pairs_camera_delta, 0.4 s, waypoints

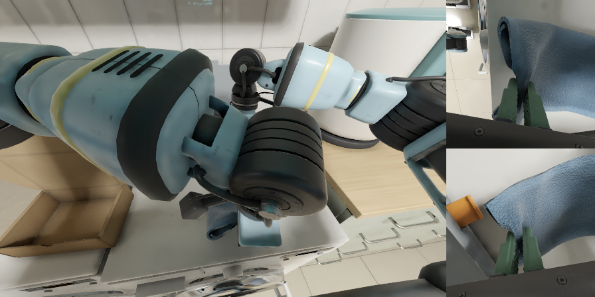R 51 -3 437, -2 84 54, -4 54 -84, 8. L 45 135 295, 0 59 80, 3 -80 59, 10. Base. Head -7 43. Camera 427, 0 -73 -68

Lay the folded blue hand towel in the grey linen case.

R: position x=+18 y=-73 z=+17 rotation rx=+0.0 ry=+18.2 rz=+20.8 grip=-3 | L: position x=-64 y=-94 z=+39 rotation rx=-1.8 ry=+17.4 rz=+20.9 grip=-5 | base forward=+0 left=+0 turn_left=+0.0 | head pan=-0.1 tilt=+0.0
